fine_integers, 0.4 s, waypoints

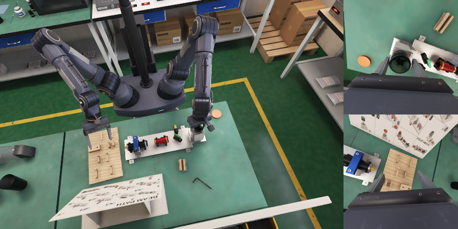R 392 -260 174, 54 -10 -84, 37 -87 34, 90. L 397 238 124, -1 0 -100, 24 -97 0, 63. Base. Camera 820 74 1049, -50 4 -87, 18 98 -6
39194,-26012,17439,27228,6702,7605,9032,39736,23809,12363,-31176,-3804,92,6270,0,0,0

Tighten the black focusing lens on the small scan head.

39194,-26015,17438,27228,6702,7608,9032,39716,23849,12320,-26617,-16657,41,6269,-6,6,2
